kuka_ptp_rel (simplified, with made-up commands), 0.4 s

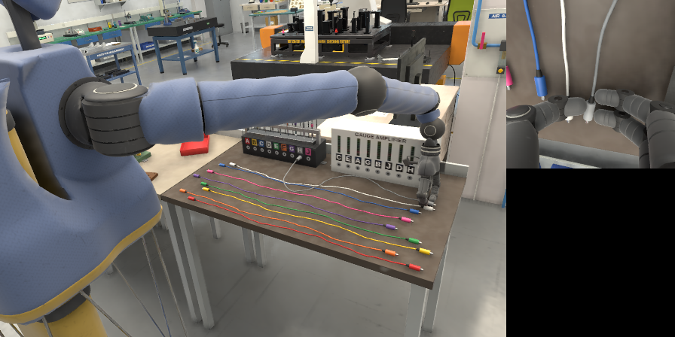R joints 87 40 -121 39 -78 19 92, 852 -705 5, -19 -7 -98, 98 -4 -19, 9, tips 0 -16 158, 15 15 159, -15 15 160. Torso joints 786. Base. Camera -346 -898 779, 70 55 -47, 57 -81 -10

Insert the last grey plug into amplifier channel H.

PTP_REL {A1 0.04, A2 0.05, A3 0.00, A4 0.01, A5 -0.02, A6 0.00, A7 -0.06}
GRIP(0.0)
SET_thumb({thumb_x 0.0, thumb_y 6.3, thumb_z -4.3})
SET_index({index_x 0.0, index_y -5.8, index_z -3.5})
SET_middle({middle_x 0.0, middle_y -6.5, middle_z -3.4})
